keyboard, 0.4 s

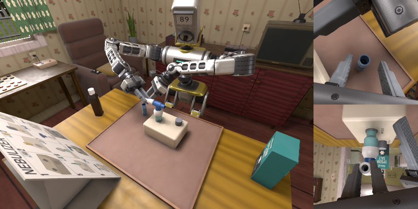R -63 402 557, 62 48 -62, 57 26 78, 17. L -66 459 643, -69 71 -14, -20 0 98, 47. Base. Camera 584, -2 62 79, 100 3 0

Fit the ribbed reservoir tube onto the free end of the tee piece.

R> x9 L> a2 f1
